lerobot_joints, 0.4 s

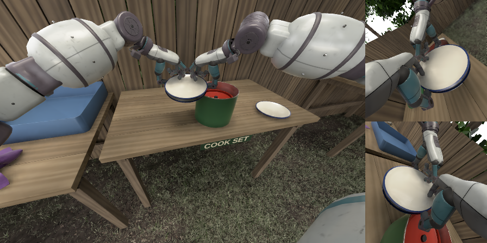R joints -27 98 78 121 77 -56 17, 700 -380 218, 26 -9 -96, 88 42 20, 32, tips 24 22 136, 24 94 138, 9 54 93. L joints 125 10 -72 76 103 -61 -38, 783 -269 221, 17 -21 -96, 15 97 -18, 31, tips 23 -22 136, 24 -94 137, 9 -54 93. Torso joints 280. Base. Head -28 39. Camera 253 -40 440, 68 -36 -63, -47 -88 0
{"right_j1.pos": -27.2, "right_j2.pos": 98.3, "right_j3.pos": 78.2, "right_j4.pos": 121.1, "right_j5.pos": 77.4, "right_j6.pos": -56.4, "right_j7.pos": 16.8, "right_grip.pos": 27, "right_thumb_x.pos": 24.1, "right_thumb_y.pos": 21.8, "right_thumb_z.pos": 135.7, "right_index_x.pos": 24.0, "right_index_y.pos": 93.9, "right_index_z.pos": 137.7, "right_middle_x.pos": 8.9, "right_middle_y.pos": 54.2, "right_middle_z.pos": 92.6, "left_j1.pos": 125.5, "left_j2.pos": 9.7, "left_j3.pos": -72.2, "left_j4.pos": 76.2, "left_j5.pos": 102.5, "left_j6.pos": -61.4, "left_j7.pos": -37.9, "left_grip.pos": 26, "left_thumb_x.pos": 23.1, "left_thumb_y.pos": -22.2, "left_thumb_z.pos": 135.5, "left_index_x.pos": 23.9, "left_index_y.pos": -94.0, "left_index_z.pos": 137.5, "left_middle_x.pos": 8.6, "left_middle_y.pos": -53.8, "left_middle_z.pos": 92.5, "t1.pos": 279.8, "forward.pos": 0.0, "left.pos": 0.0, "turn_left.pos": 0.0, "pan.pos": -28.0, "tilt.pos": 39.2}

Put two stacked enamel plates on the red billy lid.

{"right_j1.pos": -25.2, "right_j2.pos": 93.6, "right_j3.pos": 79.9, "right_j4.pos": 115.8, "right_j5.pos": 85.3, "right_j6.pos": -56.9, "right_j7.pos": 1.2, "right_grip.pos": 14, "right_thumb_x.pos": 26.5, "right_thumb_y.pos": 27.2, "right_thumb_z.pos": 133.8, "right_index_x.pos": 23.0, "right_index_y.pos": 94.9, "right_index_z.pos": 137.7, "right_middle_x.pos": 8.9, "right_middle_y.pos": 54.2, "right_middle_z.pos": 92.7, "left_j1.pos": 129.1, "left_j2.pos": 3.6, "left_j3.pos": -74.3, "left_j4.pos": 74.2, "left_j5.pos": 97.9, "left_j6.pos": -56.1, "left_j7.pos": -30.0, "left_grip.pos": 14, "left_thumb_x.pos": 27.3, "left_thumb_y.pos": -27.2, "left_thumb_z.pos": 134.5, "left_index_x.pos": 23.9, "left_index_y.pos": -94.0, "left_index_z.pos": 137.4, "left_middle_x.pos": 8.6, "left_middle_y.pos": -53.8, "left_middle_z.pos": 92.6, "t1.pos": 277.4, "forward.pos": 0.0, "left.pos": 0.1, "turn_left.pos": 0.0, "pan.pos": -28.0, "tilt.pos": 39.2}
